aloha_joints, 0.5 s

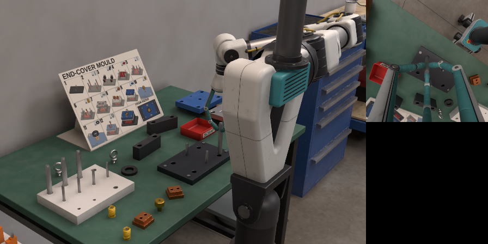R joints 75 88 -91 129 79 -78 -48, 387 -433 978, 0 0 -100, -1 100 0, 10, tips 0 -11 198, 10 6 199, -10 6 199. Torso joints 474. Base. Camera -461 926 1735, 54 -73 -42, -79 -61 3
[1.314, 1.542, -1.594, 2.260, 1.374, -1.362, -0.839, 0.06, 0.000, -0.011, 0.198, 0.010, 0.006, 0.199, -0.010, 0.006, 0.199, 0.474, 0.000, 0.000, 0.000]

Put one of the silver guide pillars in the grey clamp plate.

[1.293, 1.535, -1.606, 2.251, 1.352, -1.337, -0.835, 0.00, 0.000, 0.003, 0.193, -0.008, -0.005, 0.191, 0.010, -0.008, 0.189, 0.474, 0.000, 0.000, 0.000]
